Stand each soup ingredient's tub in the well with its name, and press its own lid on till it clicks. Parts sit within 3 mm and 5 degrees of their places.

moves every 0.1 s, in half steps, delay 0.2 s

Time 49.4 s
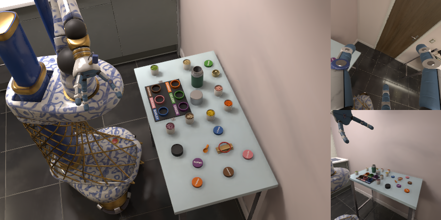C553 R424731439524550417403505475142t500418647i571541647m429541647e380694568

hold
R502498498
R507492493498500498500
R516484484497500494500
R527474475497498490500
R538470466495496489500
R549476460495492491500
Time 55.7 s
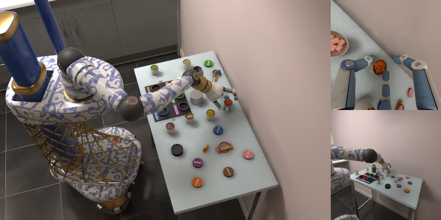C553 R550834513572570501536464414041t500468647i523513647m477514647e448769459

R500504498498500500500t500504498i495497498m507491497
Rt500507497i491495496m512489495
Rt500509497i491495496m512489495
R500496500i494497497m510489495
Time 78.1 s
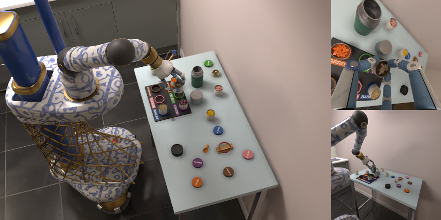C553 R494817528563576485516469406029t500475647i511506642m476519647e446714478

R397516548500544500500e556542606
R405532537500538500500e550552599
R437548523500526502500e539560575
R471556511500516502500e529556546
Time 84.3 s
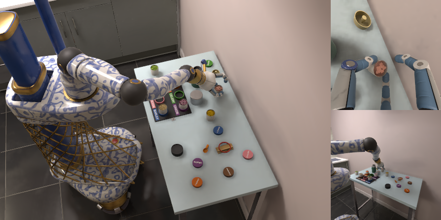C553 R541834537564571530568465436048t500469647i528516647m471517647e452752465

Rt500503499i498499499m503495498
Rt500508497i496497497m507492496
Rt500512496i492495495m511490495
R500496500t500512496i492495496m512489495
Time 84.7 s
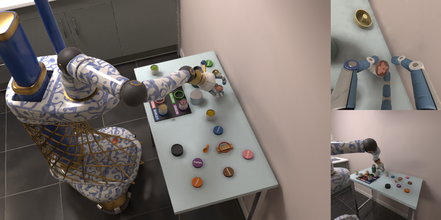C553 R541835537564571530568465436037t500473647i519511646m475518647e452753464

R500486500
R500464500500502500500t500510497m510487495
R494442497500506500500i499500500
R476426483500522500500e478450485
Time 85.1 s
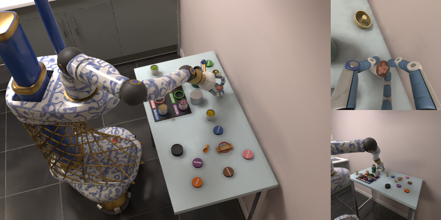C553 R541833537564571529568465436029t500475647i511506642m477519647e452752464

R454422468500536502500e467456474
R433448456500544500500e465474470
R423478450500546500500e471492472
R419496454500548500500e480504479
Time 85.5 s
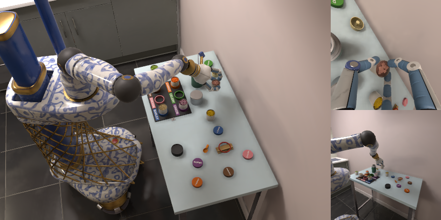C553 R534819532568571518556466424029t500475647i511507642m477519647e448743462

R418500462500548502500t500510496m509485495e493504493
R419502472498548502500e504504500
R418502478498548500500e515506512
R417502486500548500500e525510525
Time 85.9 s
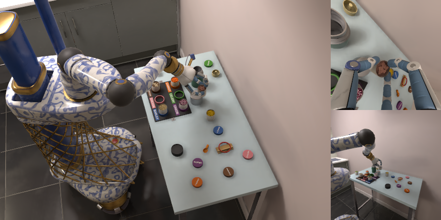C553 R518817522570571494528466410029t500475647i511507642m476518647e443742457

R416502494500550502500e534510532
R413502500500550502500e541518541
R412502507498548502500e549508558
R409500517498548502500e555480579
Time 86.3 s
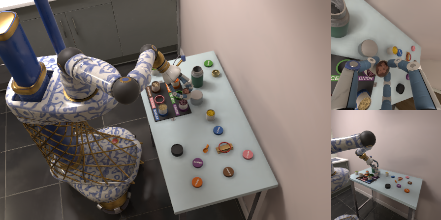C553 R500817518564572471496466406029t500475647i511507642m476518647e447744460

R408504527498548502500e556458600
R403516535498548502500e556464620
R407530535498546502500e550476623
R436548526500534502500e536486603
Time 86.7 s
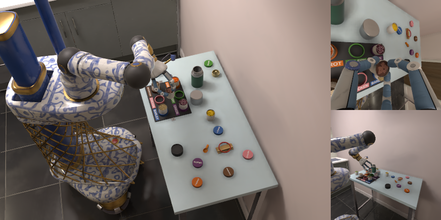C553 R481818521551571452466465413029t500475647i511507642m476518647e457741475

R470554512500520502500e521492573
R490538503e509496539
Re503498512
hold
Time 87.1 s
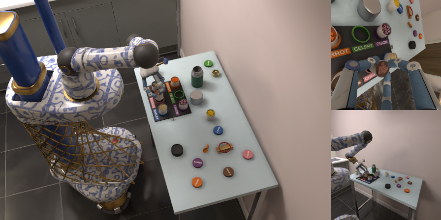C553 R470827525540571442449465422029t500475647i511507642m476518647e464737496

R500500500
hold
R502504502e501496508
R502510504m509485495e502492514
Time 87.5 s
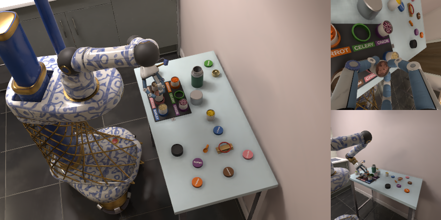C553 R470828525539571442449464422029t500475647i511507642m476518647e465737498

R502514504e502494518
R500516500e502496516
R500516500e503502512
R500516500
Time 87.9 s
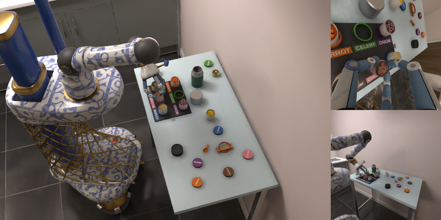C553 R470830525539571442449464422029t500474647i511507642m476517647e465736500

R500514500
R500512500
hold
hold
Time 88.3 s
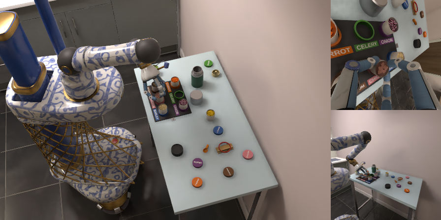C553 R470834525539571442449464422029t500475647i511507642m476517647e465737502

hold
R500502500t500505498m505493498
R500500500t500499500m501500500
Ri501501500m499500500
R500498500t500498500i502501500m498500500
R500496500t500498500i503502500m498500500
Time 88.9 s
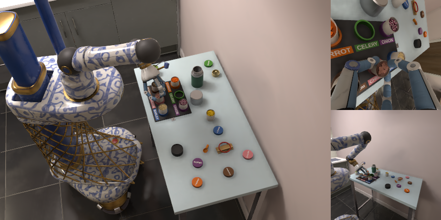C553 R470834525539571442449465422030t500474647i511507642m476519647e466738502

R500490500t500497500m497500500
R500468500t500492500i513507503m492502500
R499446506500498500500t500487500i519511504m488503500
R494448535502490500500t500484500i523513504m486505500e490468513
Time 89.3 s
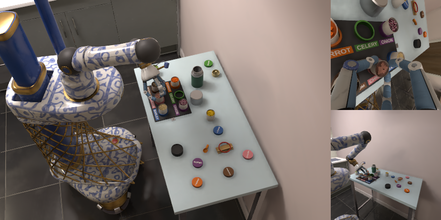C553 R470833526539571442449464422035t500472647i513508642m474520647e465737502

R490466567502480502500t500489500m491503499e498474550
R490484583502468502500i510505501m496501500e497470574
R490494581502458502500i505502500m500499500e496478566
R489498573502454504500m501499500e499492544
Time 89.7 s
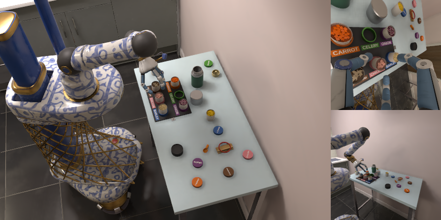C553 R469824533543572446455465418071t500456647i535521647m460524647e463729505

R490500567502452504500i501501500e500496530
R490500565503450504500e497494524
R490500567503452504500e498494520
R489502571503452504500e498498520
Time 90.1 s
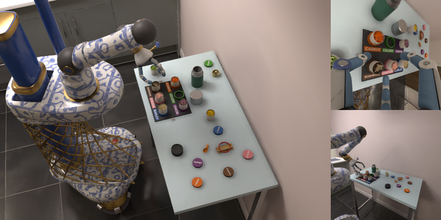C553 R467823549556574462484465408075t500454647i540522647m460523647e463727517

R491508575503454504500e499504522
R492518569504466502500e504514531
R493524556502480502500e508524535
R496518532502490500500
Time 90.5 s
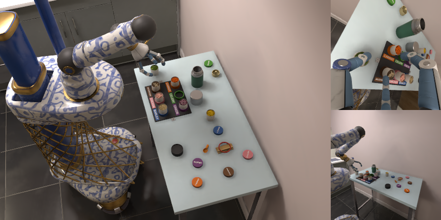C553 R465824562563576482513466407075t500454647i539523647m460523647e462726522

R499508512
hold
hold
R502516500t500503500i498498500m503498500
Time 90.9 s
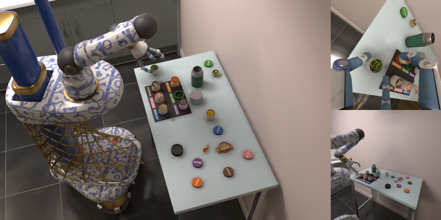C553 R464828572564576491526468409075t500454647i539523647m460523647e463730527

R502530502500500502500t500509500i493496500m507496500
R502534502t500512500i490494500m511494500
R498530500t500512500i489494500m511494500
R498518500t500513500i489494500m511493500
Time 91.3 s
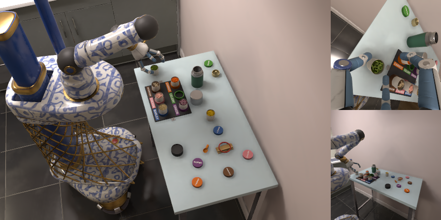C553 R464831573563577491526468409070t500457647i537521647m463522647e464732528

R500508500t500513500i489494500m511493500
Rt500502499i498499499m502498499
Rt500503498i497498498m506495497
Rt500506496i494497496m509491494
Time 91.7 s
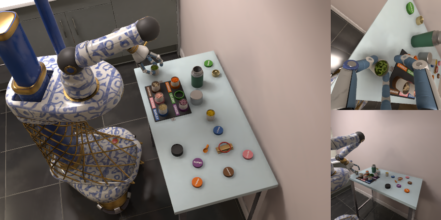C553 R464835573563577491526468409042t500472648i525514647m474516648e465735530

Rt500508497i492495496m510491495
R500494500t500510497i492496497m510491496
R500484498i496497499
R507466489500502500500i498499500m508490497
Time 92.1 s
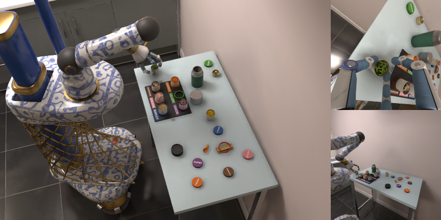C553 R464835573563577491526468409038t500471646i520512644m476516646e465735530

R517448474500506500500m508489496e487456458
R534428454500520500500e482442433
R546420437500534500500e473436424
R556430424500542500500m508488496e471444426
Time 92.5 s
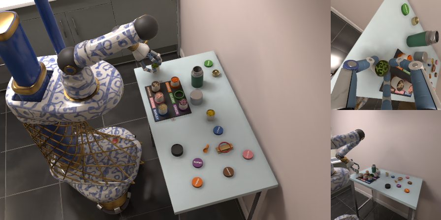C553 R465830571563577491526468409033t500472646i515508643m477517646e463729525

R561454417498546500500e476464433
R565480411498548500500e487486442
R567504411500548498500e496506451
R565532413500546498500m508487496e507524461
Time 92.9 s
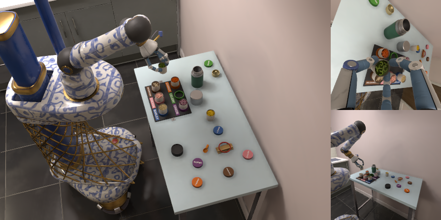C553 R475816557559577476503468405033t500472646i514509643m477517646e458718509

R561554417498542500500e516544470
R546562437498528500500e521548480
R529556457498516498500e518542488
R512534481
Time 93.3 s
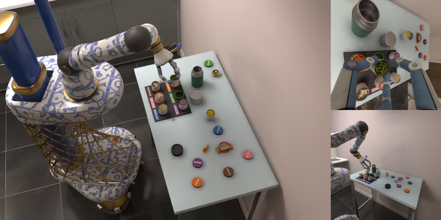C553 R490820537546577456468468411033t500472647i514509643m476516646e459723500

hold
hold
hold
R498506502502500500500
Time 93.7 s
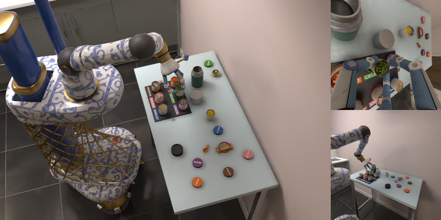C553 R494828531543577452461467414033t500472647i514509643m476516647e462728498

R496512503
R496516503502500500500
R500518502
R500518500m508487496
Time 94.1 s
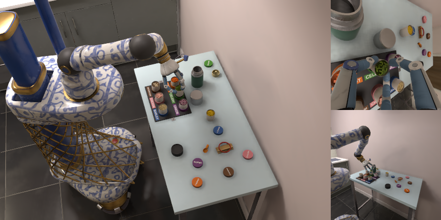C553 R494829531543577453461468413033t500472647i514509643m476516647e462729499

R500518500
R500514500
R500510500
hold
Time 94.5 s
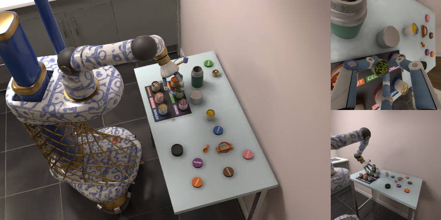C553 R493833531543577453461468413033t500472647i514509643m475516647e463732499

hold
Rt500507498m507492497
R500500500t500502499m502497499
Rt500499500m499500500
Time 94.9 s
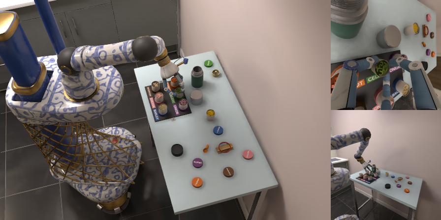C553 R493834531543577453461469413033t500472646i514509643m476516647e463732500

Rt500498500i501501500
R500496500t500498500i502501500m498500500
R500490500t500497500i503502500m498500500
R500466500t500495500i508505501m494502500
R501446494t500490500i516509503m490504500e480460479
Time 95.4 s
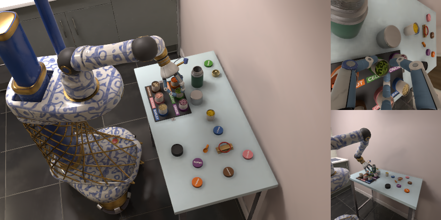C553 R494834531543577453462469413037t500470647i516509643m474518647e463732500

R507450461500498500500t500486500i520511503m487506499e471458456
R514468421500496500500t500483500i521512503m485507500e462460435
R519484392498494500500t500489500i515509501m490505500e453464422
R523494380498492498500t500494500e446472417
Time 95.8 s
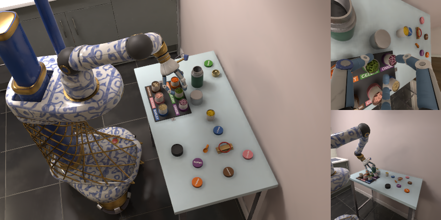C553 R495825526544577454462469413066t500457647i532519646m463522647e460726495

R524498372498490498500i504502500e440476416
R522498372496488498500e437478422
R522498372496486498500e436480430
R523500376496486498500e435484436
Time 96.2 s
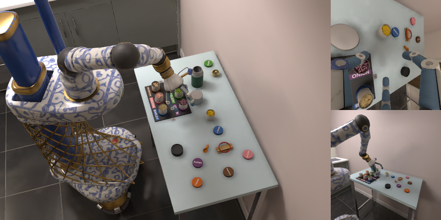C553 R500823501547576456468468411086t500449647i544525646m456526647e449719478

R523500374498486498500e435488442
R521500374498486496500e436494446
R522502372497486496500e442500451
R522508372496488498500e451512454
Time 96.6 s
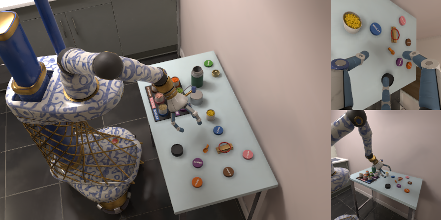C553 R505824475552575459476467409086t500449647i544525647m456526647e436716464

R523524378498490498500
R519542390498490498500
R514552419
R510550449500496498500
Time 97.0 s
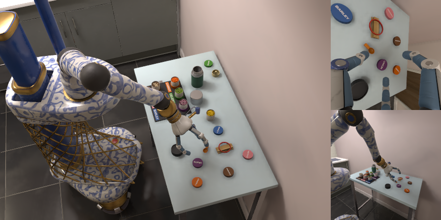C553 R510827449557574463484466407086t500449647i544525647m455526647e426718454

R507532477
hold
hold
hold
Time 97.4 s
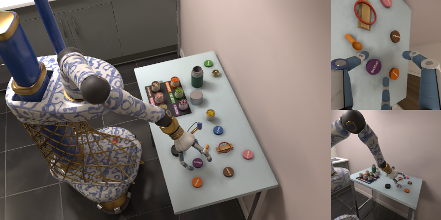C553 R512835440558573464486466407086t500449647i544525647m455526647e425727448

hold
Re493508493
Re475528475
Re457552456
